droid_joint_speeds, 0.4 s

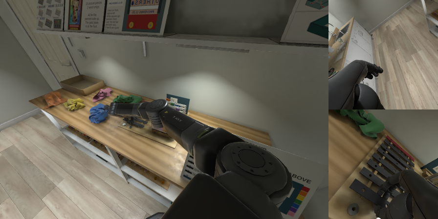R joints 77 14 -99 36 53 -76 101, 652 -279 33, 0 0 -100, 39 -92 0, 18, tips 15 31 124, 24 64 125, 7 63 126, -10 43 56, -22 41 51. L joints 101 94 -61 141 83 -106 71, 279 382 342, 0 0 -100, -87 -50 0, 96, tips 15 12 123, 21 -106 124, 4 -106 125, -13 -107 122, -28 -104 102. Torso joints 375. Base. Head -43 39. Camera 56 -57 619, 57 -54 -62, -68 -73 0

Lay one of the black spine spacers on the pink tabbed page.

[0.32, 0.33, 0.09, 0.59, 0.01, -0.27, -0.30, 0.97, 0.000, 0.000, 0.000, 0.000, 0.000, 0.000, 0.000, 0.000, 0.000, 0.000, 0.000, 0.000, 0.000, 0.000, 0.000, 0.00, 0.00, 0.00, 0.00, 0.00, 0.00, 0.00, 0.00, 0.000, 0.000, 0.000, 0.000, 0.000, 0.000, 0.000, 0.000, 0.000, 0.000, 0.000, 0.000, 0.000, 0.000, 0.000, 0.000, 0.000, 0.000, 0.000, 0.00, 0.00]
